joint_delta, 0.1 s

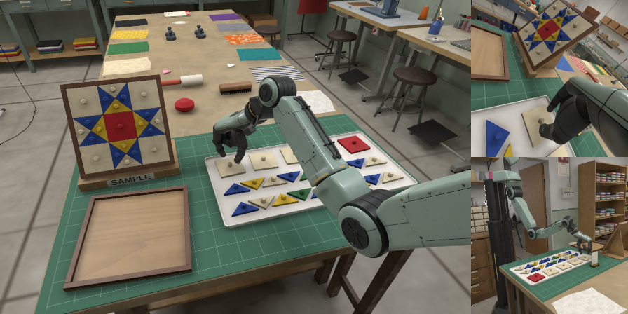R joints 18 27 89 16 -82 -24, 713 -134 54, 0 0 -100, 99 15 0, 17, tips 19 30 149, 20 81 150, 8 52 89, -13 48 80. Torso joints 653. Base. Camera 245 339 583, 53 -57 -63, -73 -69 0

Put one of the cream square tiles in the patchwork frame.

R499496490500513497499t501500500i500500500m500500500r500500500
